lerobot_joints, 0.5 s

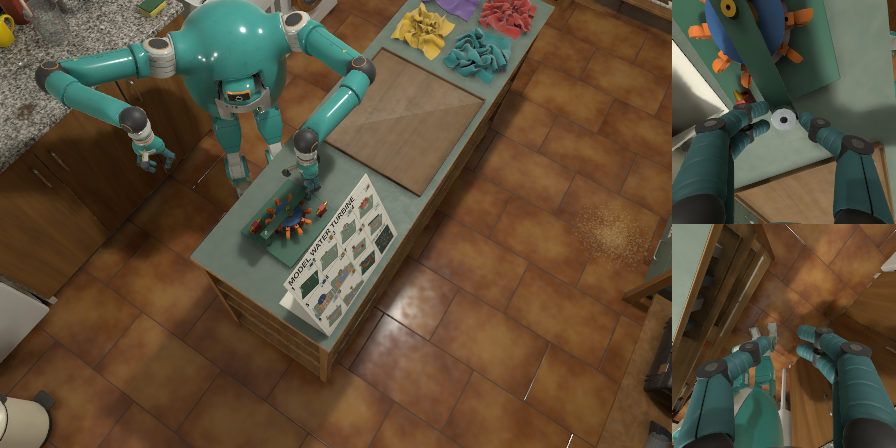R joints 119 98 -86 123 -69 89 -30, 387 -312 176, 1 0 -100, -18 -98 0, 28, tips 0 -23 145, 12 22 147, -12 22 147. L joints 114 54 -83 84 -76 88 -115, 548 134 130, 0 0 -100, -98 -18 0, 32, tips 0 25 146, 12 -24 147, -12 -23 147. Torso joints 441. Base. Camera 1327 -32 1520, -40 14 -91, 28 96 2
{"right_j1.pos": 118.9, "right_j2.pos": 97.8, "right_j3.pos": -85.7, "right_j4.pos": 122.6, "right_j5.pos": -69.3, "right_j6.pos": 89.3, "right_j7.pos": -30.0, "right_grip.pos": 22, "right_thumb_x.pos": 0.0, "right_thumb_y.pos": -23.2, "right_thumb_z.pos": 145.2, "right_index_x.pos": 11.5, "right_index_y.pos": 22.5, "right_index_z.pos": 147.1, "right_middle_x.pos": -11.5, "right_middle_y.pos": 21.8, "right_middle_z.pos": 147.1, "left_j1.pos": 113.6, "left_j2.pos": 53.5, "left_j3.pos": -82.8, "left_j4.pos": 84.2, "left_j5.pos": -76.4, "left_j6.pos": 88.0, "left_j7.pos": -115.2, "left_grip.pos": 25, "left_thumb_x.pos": 0.0, "left_thumb_y.pos": 25.4, "left_thumb_z.pos": 145.7, "left_index_x.pos": 11.5, "left_index_y.pos": -23.9, "left_index_z.pos": 146.9, "left_middle_x.pos": -11.5, "left_middle_y.pos": -23.4, "left_middle_z.pos": 146.6, "t1.pos": 441.1, "forward.pos": 0.0, "left.pos": 0.0, "turn_left.pos": 0.0}

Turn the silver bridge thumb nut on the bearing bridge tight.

{"right_j1.pos": 118.8, "right_j2.pos": 97.8, "right_j3.pos": -85.7, "right_j4.pos": 122.5, "right_j5.pos": -69.3, "right_j6.pos": 89.2, "right_j7.pos": -30.0, "right_grip.pos": 23, "right_thumb_x.pos": 0.0, "right_thumb_y.pos": -23.3, "right_thumb_z.pos": 145.2, "right_index_x.pos": 11.5, "right_index_y.pos": 22.6, "right_index_z.pos": 147.0, "right_middle_x.pos": -11.5, "right_middle_y.pos": 21.9, "right_middle_z.pos": 147.0, "left_j1.pos": 115.2, "left_j2.pos": 53.5, "left_j3.pos": -85.5, "left_j4.pos": 84.1, "left_j5.pos": -74.9, "left_j6.pos": 86.6, "left_j7.pos": -56.6, "left_grip.pos": 25, "left_thumb_x.pos": 0.0, "left_thumb_y.pos": 24.8, "left_thumb_z.pos": 145.2, "left_index_x.pos": 11.5, "left_index_y.pos": -24.3, "left_index_z.pos": 146.9, "left_middle_x.pos": -11.5, "left_middle_y.pos": -23.8, "left_middle_z.pos": 146.5, "t1.pos": 441.2, "forward.pos": 0.0, "left.pos": -0.1, "turn_left.pos": 0.0}
